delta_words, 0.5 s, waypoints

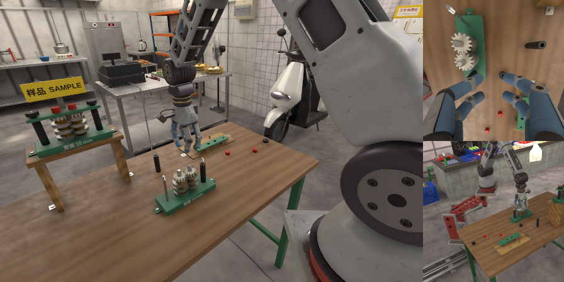R -94 366 633, 1 100 0, -64 1 77, 34, tips 18 -25 146, 18 25 146, -18 24 146, -18 -25 146. Base. Camera 516, -1 49 87, 100 2 0

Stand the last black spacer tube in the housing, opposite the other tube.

R left 119 down 60 away 57 tipaway 0 open 1t500500500i500500500m500500500r500500500 B500500500
